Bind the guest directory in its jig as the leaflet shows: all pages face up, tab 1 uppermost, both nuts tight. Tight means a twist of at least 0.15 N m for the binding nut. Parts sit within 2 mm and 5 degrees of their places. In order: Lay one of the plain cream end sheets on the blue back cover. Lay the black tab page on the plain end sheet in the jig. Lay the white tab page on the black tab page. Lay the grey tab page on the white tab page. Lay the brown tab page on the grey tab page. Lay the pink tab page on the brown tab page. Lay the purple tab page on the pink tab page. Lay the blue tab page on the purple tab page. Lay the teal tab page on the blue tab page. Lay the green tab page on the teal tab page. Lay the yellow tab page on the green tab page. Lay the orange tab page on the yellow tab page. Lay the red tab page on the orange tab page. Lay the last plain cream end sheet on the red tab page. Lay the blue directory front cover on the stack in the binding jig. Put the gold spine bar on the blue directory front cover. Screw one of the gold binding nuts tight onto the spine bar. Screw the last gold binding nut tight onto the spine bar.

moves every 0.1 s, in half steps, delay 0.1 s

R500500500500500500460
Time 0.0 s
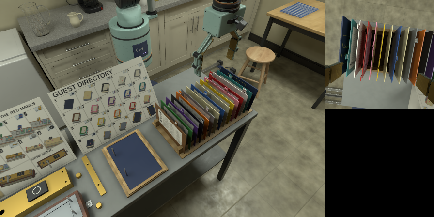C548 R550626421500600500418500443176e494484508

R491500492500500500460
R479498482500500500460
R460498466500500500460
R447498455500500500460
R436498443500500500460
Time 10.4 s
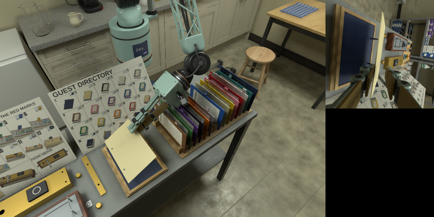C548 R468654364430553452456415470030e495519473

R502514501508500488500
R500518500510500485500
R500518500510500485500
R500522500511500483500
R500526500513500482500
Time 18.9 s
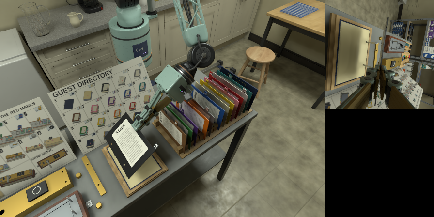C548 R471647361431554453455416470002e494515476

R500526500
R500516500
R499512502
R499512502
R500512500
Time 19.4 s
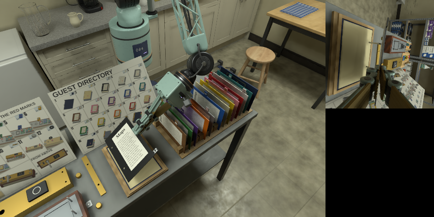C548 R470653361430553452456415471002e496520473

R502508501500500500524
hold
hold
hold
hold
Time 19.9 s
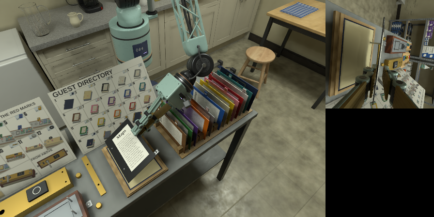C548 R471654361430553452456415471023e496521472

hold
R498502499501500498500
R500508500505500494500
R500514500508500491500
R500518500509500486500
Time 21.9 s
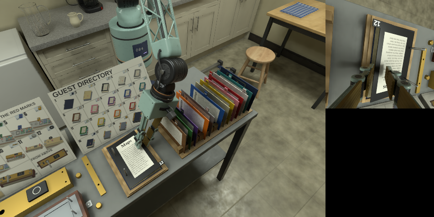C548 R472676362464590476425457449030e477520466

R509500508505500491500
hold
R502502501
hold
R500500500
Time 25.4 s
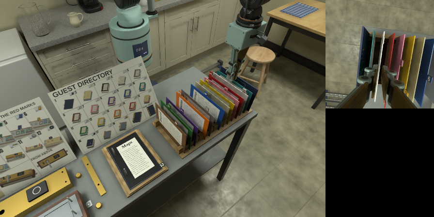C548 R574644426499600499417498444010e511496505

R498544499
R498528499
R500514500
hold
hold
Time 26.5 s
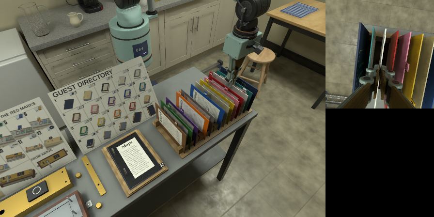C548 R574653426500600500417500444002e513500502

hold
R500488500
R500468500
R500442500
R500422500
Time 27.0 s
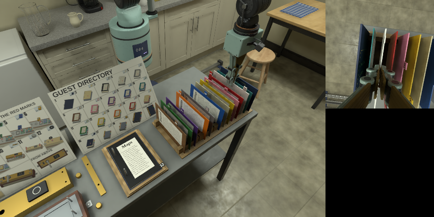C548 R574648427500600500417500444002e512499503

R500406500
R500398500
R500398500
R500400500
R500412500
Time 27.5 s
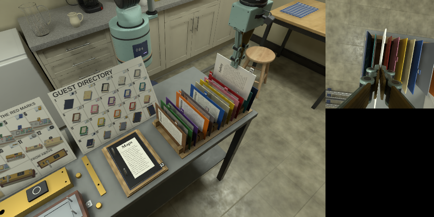C548 R574625427500600499417500444002e507489510

R500432500
R501456498
hold
hold
hold
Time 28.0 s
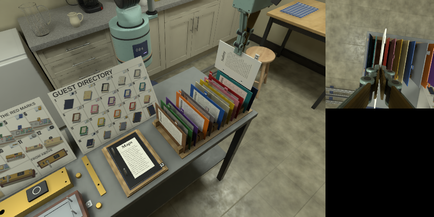C548 R574609426500600500417500444002e504485513

hold
R485500490499500502500
R468500478495500506500
R450500466494500510500
R440502460491500514500
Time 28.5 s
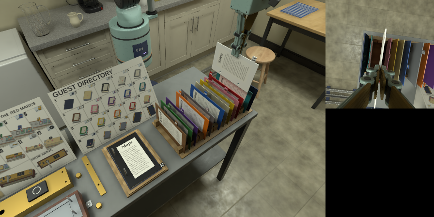C548 R569609423497600498418496444002e503485513

R432504453489500517500
R429504451487500518500
R426504448487500518500
R426506448487500518500
R428508449486500520500
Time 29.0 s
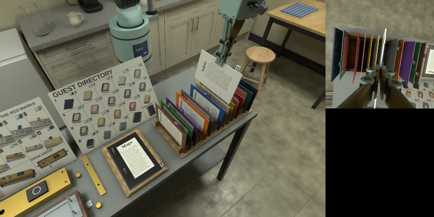C548 R550611410484598490419481445002e500486510

R426508448486500520500
R423508448486500520500
R425508449486500520500
R428510449486500520500
R426510448486500520500
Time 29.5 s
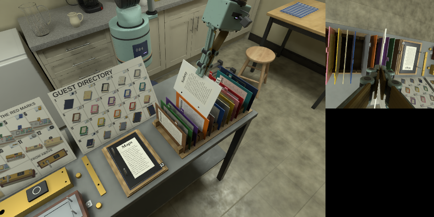C548 R530613397470593479423463448002e497488505

R423510448487500518500
R423512448487498518500
R425516447486498520500
R426518448486500520500
R428526449485500521500
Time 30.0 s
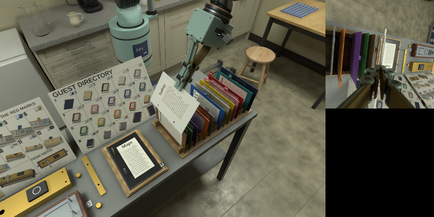C548 R510617382456585471430447452002e494491499

R428536449485500521500
R429548451483498523500
R432554453483498523500
R434560452481498523500
R434564452483498523500
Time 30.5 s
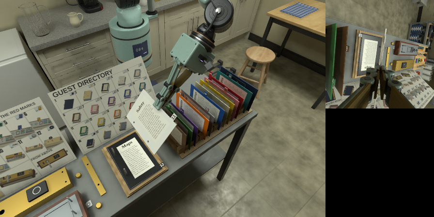C548 R491628369442571461441430460002e494500489

R435566453483498523500
R440562457485498521500
R450554466486498517500
R465548476490498512500
R482542487
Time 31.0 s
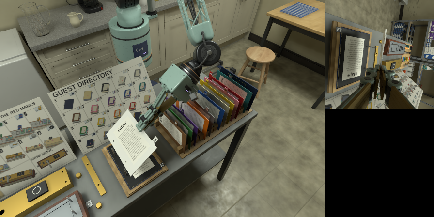C548 R476643359432556454453417468002e495516476

R494538495497500503500
R499528502
R502518501
R502510501
R500510500
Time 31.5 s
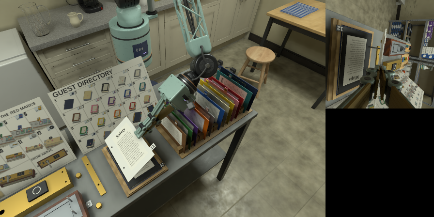C548 R473652357430553452456415471002e497523471

R500510500
R500508500500500500524
hold
hold
hold
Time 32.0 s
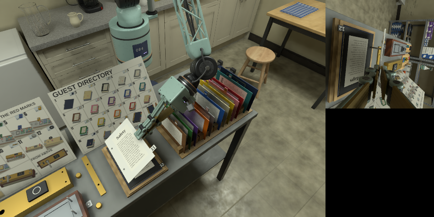C548 R473654357430552452457415470013e497524471

hold
hold
R500500500501500498500
R500508500505500494500
R500514500508500488500
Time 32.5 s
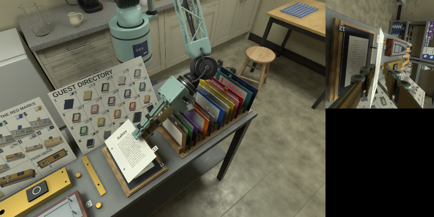C548 R473654357430554453456416470030e497524471

R500518500509500486500
R502518501510500485500
R500522500511500483500
R498524499511498481500
R498528499512498479500
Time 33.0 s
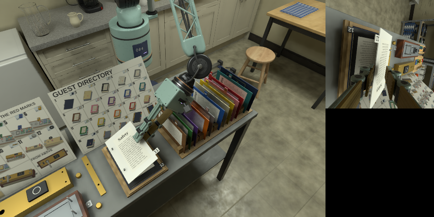C548 R473660357437566458446425463030e493522470

R498530499512500479500
R497532497514500478500
R496534499515500479500
R498530499512500479500
R500530497511498481500
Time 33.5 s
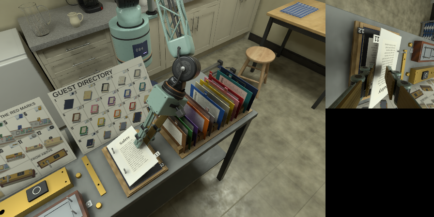C548 R473668357450580467434440455030e485522467

R499526502511498481500
R503524503511500483500
R506520505510500485500
R512516508510500485500
R514508512507500485500
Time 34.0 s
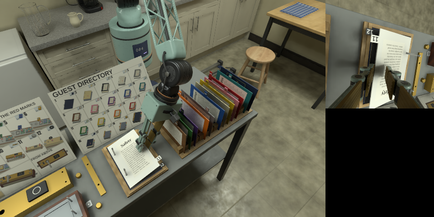C548 R474675357462589475427454450030e479523464

R517504511509500486500
R511502509
hold
hold
hold
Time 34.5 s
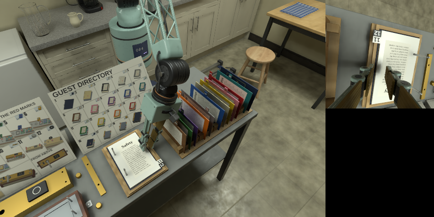C548 R477676359468592479424462448030e477522464

R502478501504500493500
R505456504509500486480
R511428512512500479500
R524418518515500476500
R532408530517500477500
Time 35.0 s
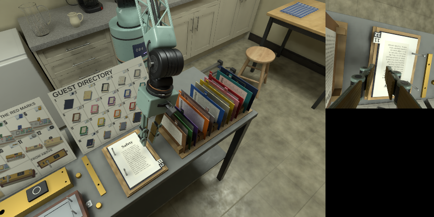C548 R479665361478596484420473446026e473517466

R543408539518500479500
R550412543517500480500
R553412545514500480500
R564430551514500483500
R576448559512500486500
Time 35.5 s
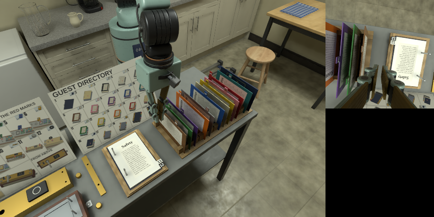C548 R491641372495600495418493444010e468503476

R587472561
R590486563505500497500
R593498563
R593502563
R590500563
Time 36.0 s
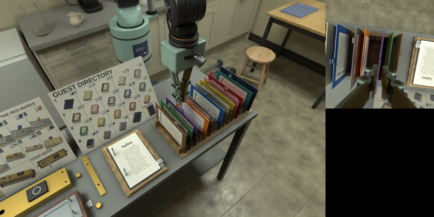C548 R514636388499600499417499444010e477496486

R584506558
R557526541
R530548520
R510560506
R503554503
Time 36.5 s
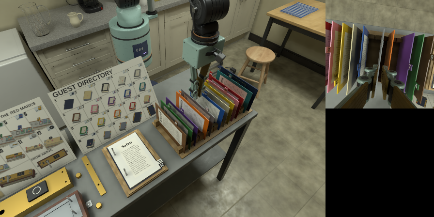C548 R530643399499600499417499444010e487495491

R498546499
R498538499
R500520500
hold
hold
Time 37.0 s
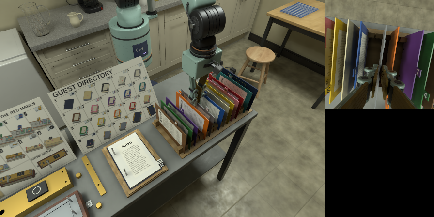C548 R530653399500600500417500444010e489500486

hold
R500502500500500500490
hold
hold
hold
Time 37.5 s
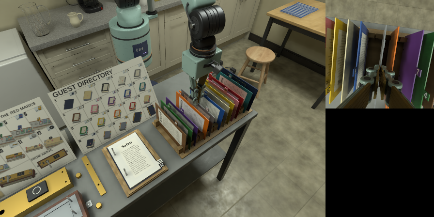C548 R530653399500600500417500444002e489500486

R500496500
R500478500
R500456500
R499432502
R500414500
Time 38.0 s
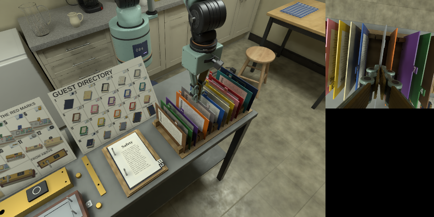C548 R530646399500600500417500444002e488498488

R500400500
R500396500
R500398500
R500406500
R500424500
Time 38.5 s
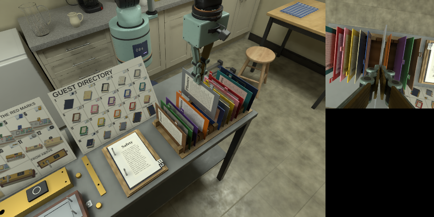C548 R530619399500600499417500444002e484488497

R501444498
R500470500
hold
hold
hold
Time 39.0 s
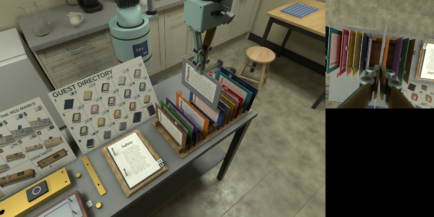C548 R530609399500600500417500444002e482485500

R489500491497500503500
R476500482492500509500
R459504474490500515500
R449506467486500520500
R441508458482500524500
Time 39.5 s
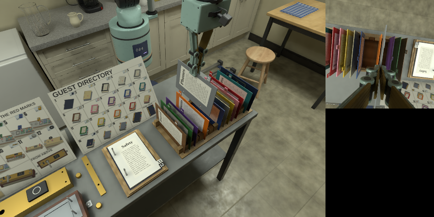C548 R524610395493600495418491444002e482486499

R438508455481500526500
R437510457482500527500
R437514457481500529500
R437516457480500527500
R437522457480500527500
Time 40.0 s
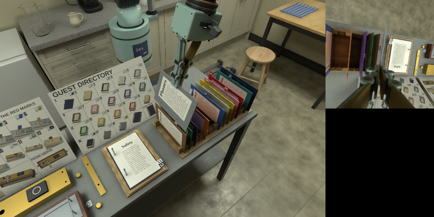C548 R507613383472594481422466447002e484488498

R438530455480500530500
R440542457480500530500
R441552458478500532500
R441560461477498530500
R443568459477498530500
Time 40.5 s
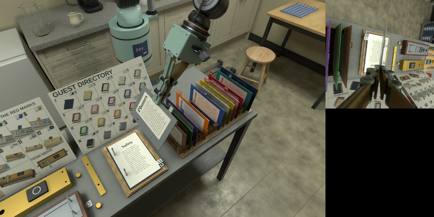C548 R492622373452582468432443454002e487494492

R441570461478498532500
R444568458480498530500
R446566462480500527500
R455558470485500521500
R470550477489498517500
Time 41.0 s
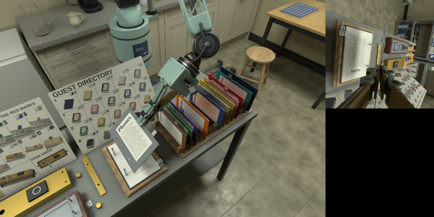C548 R475642361433559455451419467002e494511479

R483542489492498509500
R494538498
R499526502
R500518500
R500514500
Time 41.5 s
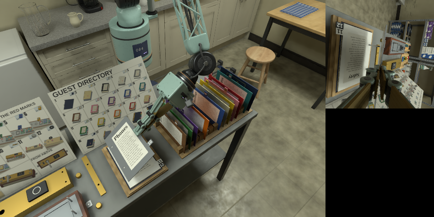C548 R472652359430553452457415470002e496521473

R500512500
R500508500
R500506500500500500524
hold
hold
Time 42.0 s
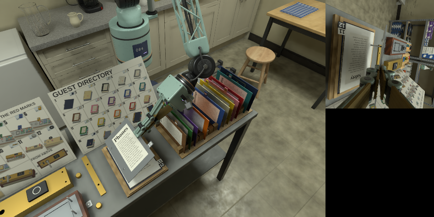C548 R472654359430553452457415470004e497523471

hold
hold
hold
R500502500501500498500
R500508500505500494500
R502514501508500488500
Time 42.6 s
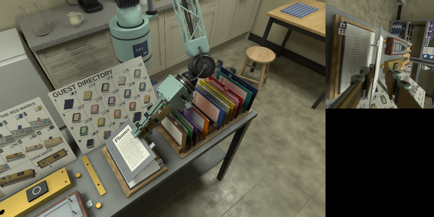C548 R472654359430554452456416470030e496523471

R500516500509500486500
R500518500510500485500
R500522500511500483500
R498524499511500483500
R498528499512500479500
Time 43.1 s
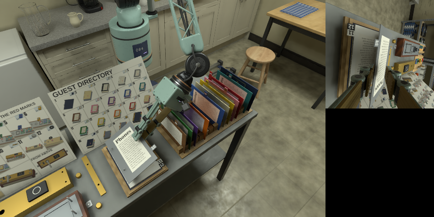C548 R472660359437566458446425463030e492520471

R498530499514500478500
R496530499514498478500
R497532500515498479500
R497530500514500480500
R498528499512500479500
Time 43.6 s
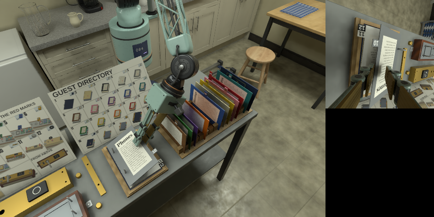C548 R472668359450580467434440455030e485520468

R500528500511500481500
R502524504509500484500
R506522505510500485500
R512516508510498485500
R515508510510498485500
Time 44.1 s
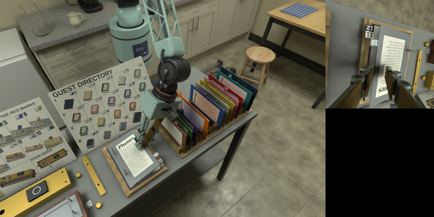C548 R473674359462589475426454450030e479521465

R515502513509500486500
R510500506
hold
R500502500
hold
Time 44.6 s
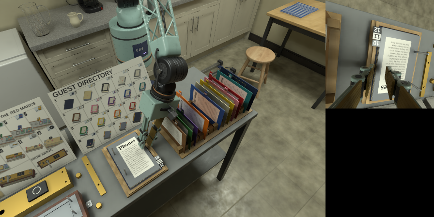C548 R475675361468592479424462448030e476520465

R502498501500500497500
R503480503504500493500
R505458504509500486480
R512432508514500480500
R521414515517500477500
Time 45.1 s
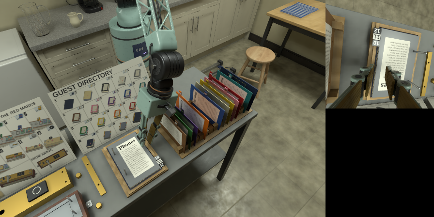C548 R476669362474595482422469446029e474518466

R532406524518500476500
R544406529517500477500
R551408535517500477500
R554410538515500479500
R563432543514500483500
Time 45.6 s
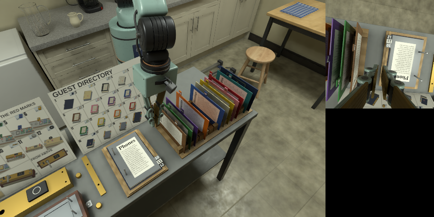C548 R487644369493600494418491444010e467505474

R572462548510500488500
R557504538
R529538522
R509558508
R503556503
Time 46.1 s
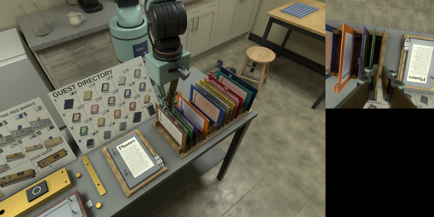C548 R500643378499600499417499444010e471501479

R500544500
R500538500
R499522502
hold
hold
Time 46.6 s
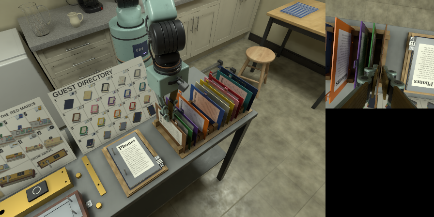C548 R500653378500600500418500443010e472506475

R501500498
hold
hold
R500500500500500500490
hold
hold
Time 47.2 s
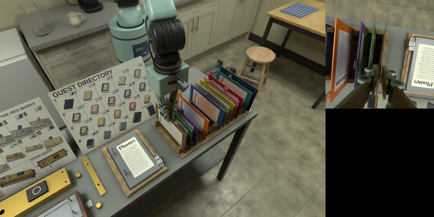C548 R500652378500600500417500444009e472506475

hold
hold
hold
R500488500
R500470500
R500446500
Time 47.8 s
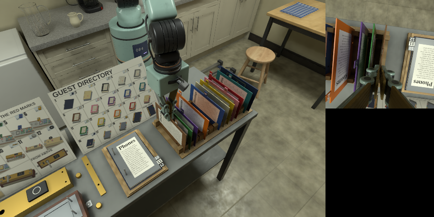C548 R500652378500600500417500443002e472506475

R500428500
R500426503
R500436503
R500460500
R500484497
